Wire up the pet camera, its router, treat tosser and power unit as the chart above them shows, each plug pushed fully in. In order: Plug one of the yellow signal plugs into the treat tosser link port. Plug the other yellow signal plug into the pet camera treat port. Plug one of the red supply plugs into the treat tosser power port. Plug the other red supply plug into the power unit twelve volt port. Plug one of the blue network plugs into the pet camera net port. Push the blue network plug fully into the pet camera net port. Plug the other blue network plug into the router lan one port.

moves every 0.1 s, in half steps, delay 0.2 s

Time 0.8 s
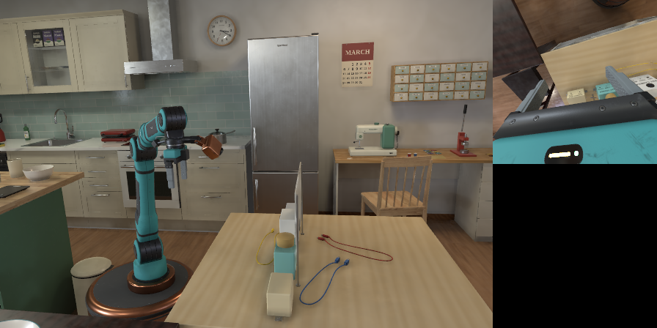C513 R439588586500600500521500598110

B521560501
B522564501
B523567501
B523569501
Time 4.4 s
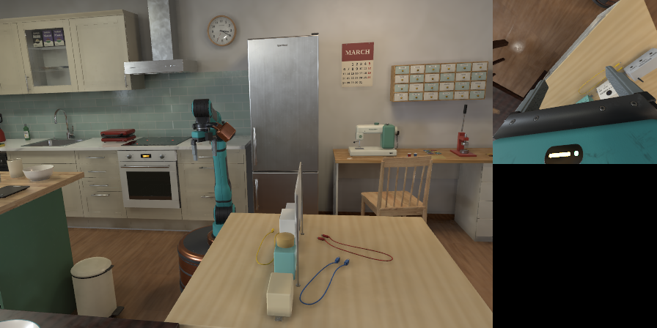C513 R444588690500600500572500569110

B527544415
B526543417
B525541420
B524539425
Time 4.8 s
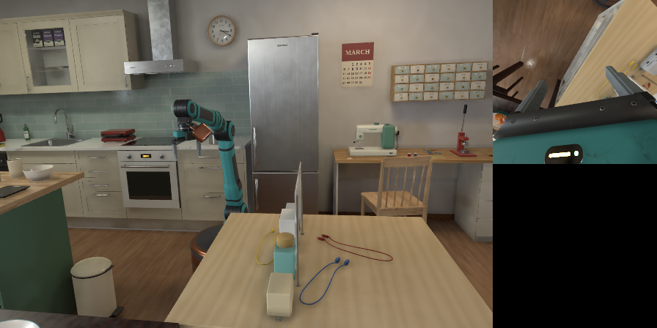C513 R422588701500600500587500549110

B523537429
B521534434
B518531441
B516528448
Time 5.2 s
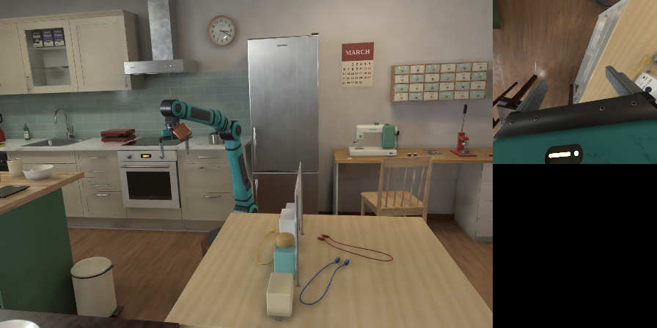C513 R406588714500600500595500530110

B513524455
B511520462
B509515471
B506511479
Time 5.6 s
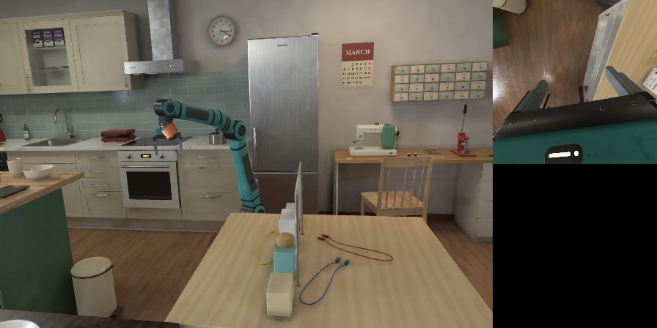C513 R398588724500600500599500517110

B503506488
hold
hold
hold
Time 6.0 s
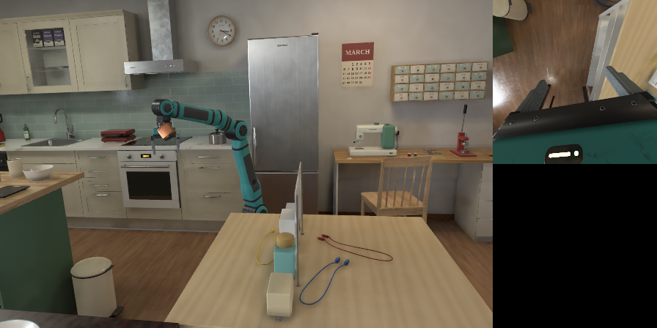C513 R395588727500600500599500513110

hold
R518508498502502500500
R539520495502506500492
R568538488504510501500
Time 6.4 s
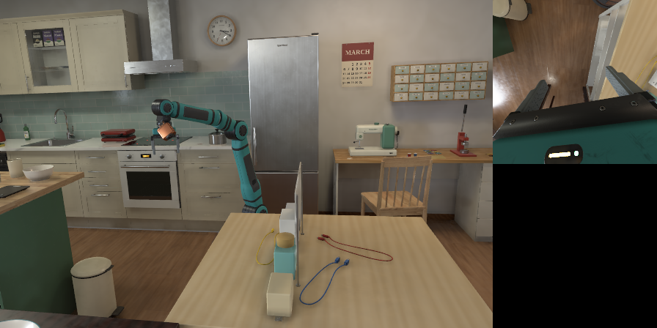C513 R396589727500600500599500513110

R592552484506512501492
R611566478508514501500
R622572476510516501494
R625576475508518500500
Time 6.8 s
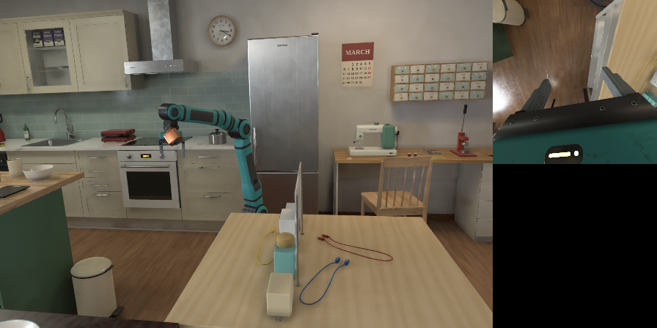C513 R409597724500600504600500507096

R628576474508518500494
R627576474508516500500
R629576475508516499494
R628574475508516499500
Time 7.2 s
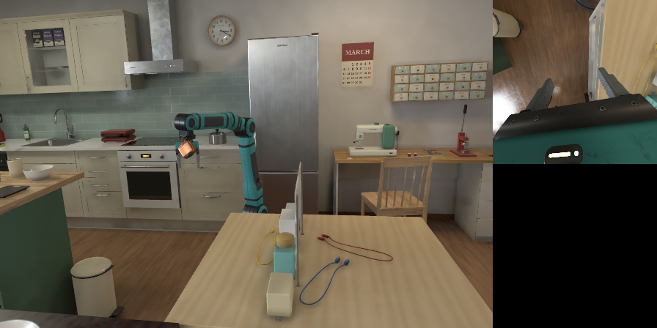C513 R429610719500600509600500497084

R628576475508518499494
R628576475510518496500
R627576474509518496494
R627576473509518496500
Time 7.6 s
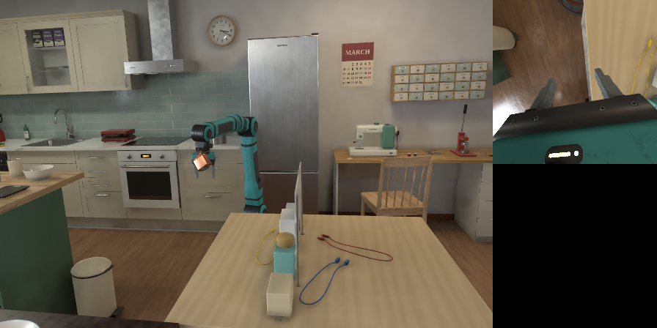C513 R450623715501599515599501487072

R628576474508518498494
R628576474508518498500
R629576475508518497494
R627576473509518496500
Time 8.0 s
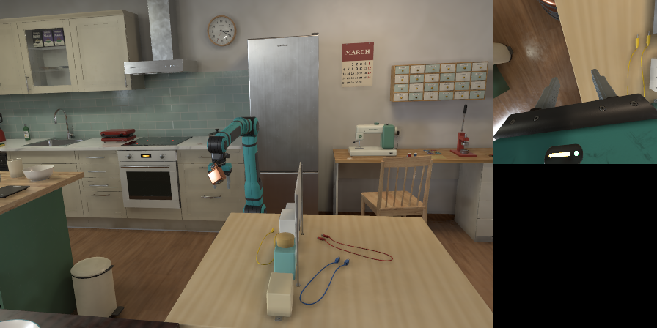C513 R471636710504598520597501477060

R628576473509518496494
R627576473509518496500
R628576474508518494494
R628576474508516493500
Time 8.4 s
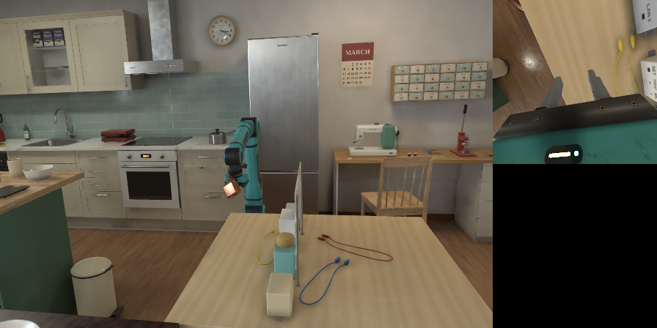C513 R491649706508597525594501467048

R625578475509516495495
R619576477507516496500
R608574480507516495500
R589574488505512496500
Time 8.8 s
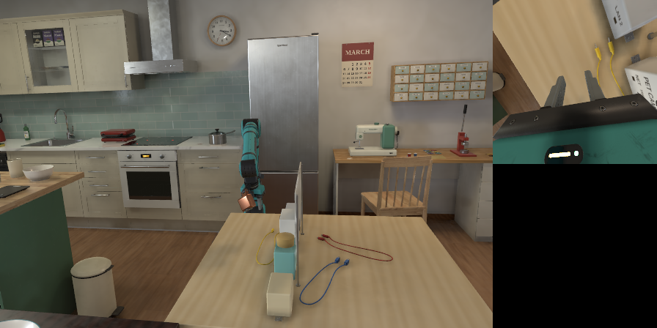C513 R512662701512595529591501459037

R569572496502510496500
R545564507
R526554512500504497500
R511534512
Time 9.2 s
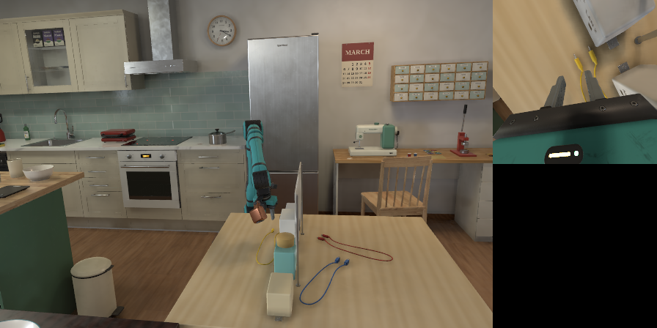C513 R525674700515594530588500453037

hold
hold
hold
hold
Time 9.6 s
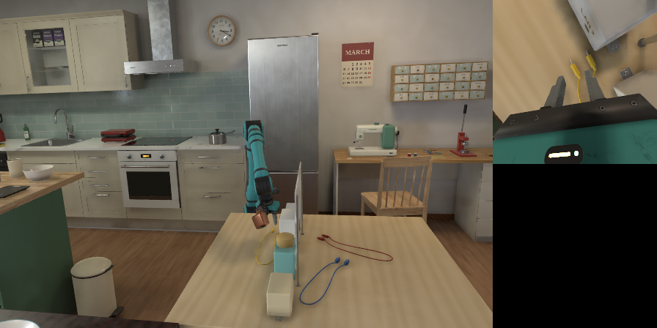C513 R526679702516594530588500453037

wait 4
R500496503
hold
hold
R500498503
R500504503
R501508504
R501510504
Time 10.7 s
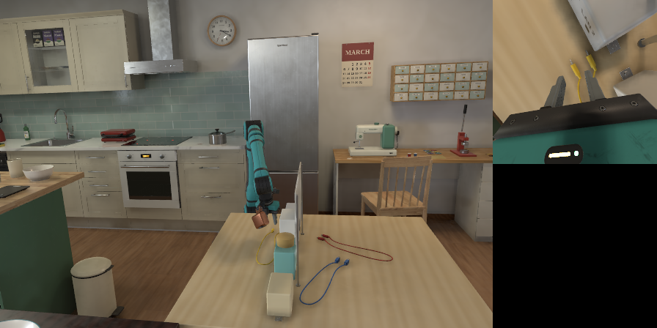C513 R526679702516594530588500453037

R504510504
R503510506
R503512506500498500500
R503512506
